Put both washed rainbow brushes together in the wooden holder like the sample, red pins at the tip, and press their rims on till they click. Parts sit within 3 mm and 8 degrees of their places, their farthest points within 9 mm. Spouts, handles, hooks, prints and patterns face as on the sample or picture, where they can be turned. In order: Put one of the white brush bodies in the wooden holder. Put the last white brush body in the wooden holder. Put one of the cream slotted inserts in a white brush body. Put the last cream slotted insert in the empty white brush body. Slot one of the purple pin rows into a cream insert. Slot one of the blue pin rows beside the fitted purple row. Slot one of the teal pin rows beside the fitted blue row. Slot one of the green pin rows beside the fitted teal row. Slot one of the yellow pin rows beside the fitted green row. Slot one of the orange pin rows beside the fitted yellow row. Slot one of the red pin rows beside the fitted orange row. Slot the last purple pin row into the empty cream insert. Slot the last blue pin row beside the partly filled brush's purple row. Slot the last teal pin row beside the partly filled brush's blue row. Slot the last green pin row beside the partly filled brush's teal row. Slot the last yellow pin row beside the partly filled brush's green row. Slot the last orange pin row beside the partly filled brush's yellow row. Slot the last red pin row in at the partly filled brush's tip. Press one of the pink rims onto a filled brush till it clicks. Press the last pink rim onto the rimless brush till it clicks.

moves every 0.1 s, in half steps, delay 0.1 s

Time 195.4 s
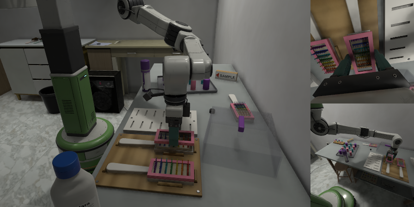C526 R510605397500600500516500599067e520535478

R497524503486498497500
R499520503489500498500e518512519
R500508500496500500500
R500500500500500504500
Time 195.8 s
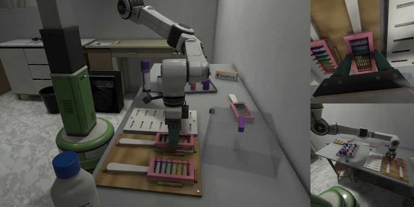C526 R509609397501600493515507599067e523538482

R500502500500500506500
hold
R499500498503500501500
R499502498508500499500
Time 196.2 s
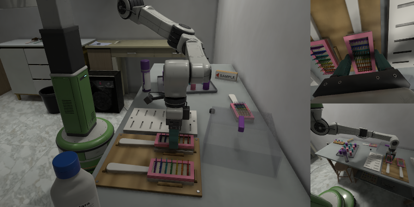C526 R510609397499600493515507599067e523539482

R497504499514500497500
R498504501510500498500
hold
hold
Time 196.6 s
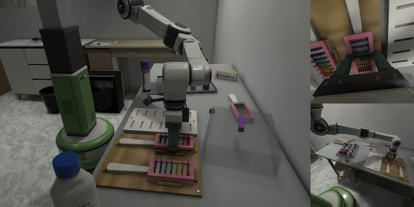C526 R509610397499600500515500599067e518537478

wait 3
R500500500
R500502500
hold
hold
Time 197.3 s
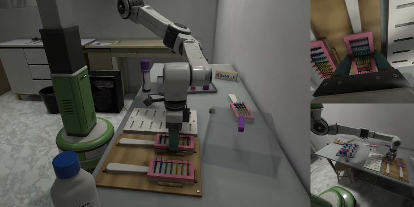C526 R509610397499600500515500599067e518538478

hold
R500504500
R500510500
R500514500
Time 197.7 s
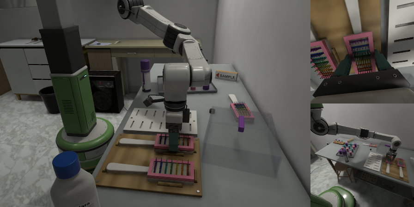C526 R509611397499600500515500599067e518538478

R500516500500502500500
R501518502
hold
hold
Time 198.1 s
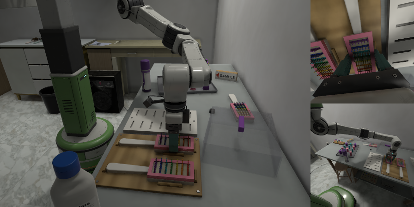C526 R510611397500600500515500599067e517538478

hold
hold
hold
hold
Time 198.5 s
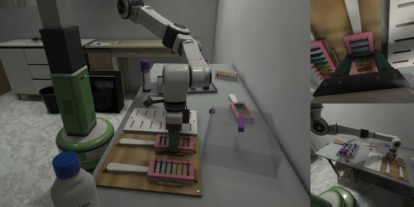C526 R510611397500600500515500599067e518538478

hold
hold
hold
hold
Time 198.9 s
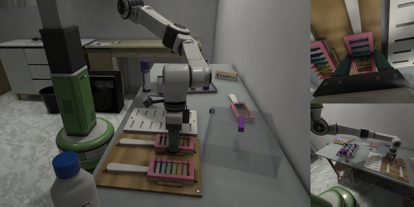C526 R510611397500600500515500599067e518538478

R501512502
R501506502
R501500502
R501494502
hold
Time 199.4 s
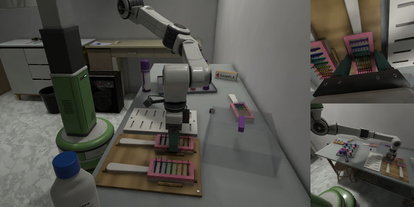C526 R510611397500600500515500599067e518538478

R498494501
hold
hold
hold
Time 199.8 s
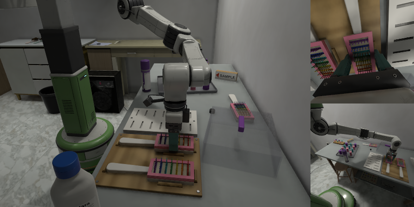C526 R509610397500600500515500599067e518538478

R500504500500500500512
R500506500
R500504500
R500502500
hold
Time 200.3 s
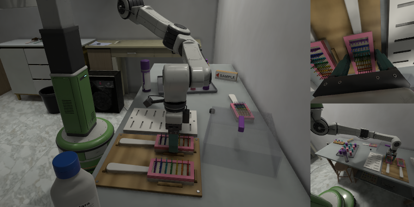C526 R510611397500600500515500599079e518538478

hold
R500500500
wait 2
R500480500
R500458500
R500434500
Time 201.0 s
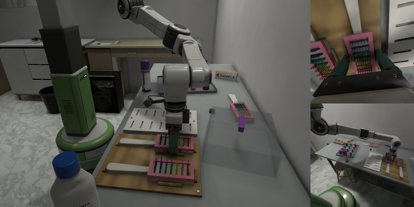C526 R510608397500600500515500599079e519536478

R500420500e519458499
R500414500e519452499
R500420500
R500436500
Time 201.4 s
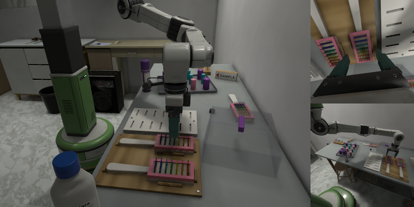C526 R510594397500600500515500599079e522530479

R500454500
R500476500
hold
hold
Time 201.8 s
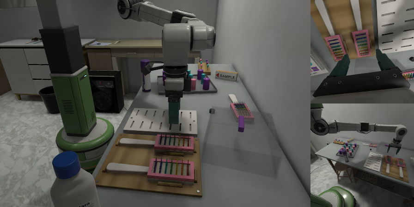C526 R510584397500600500515500599079e524525479

hold
hold
hold
hold
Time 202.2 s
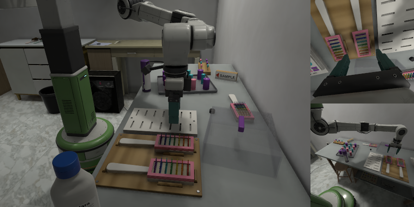C526 R510584397500600500515500599079e524525478

hold
hold
hold
hold
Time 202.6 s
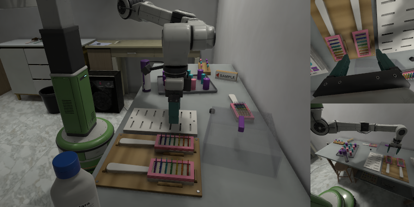C526 R510584397500600500515500599079e524525478

done
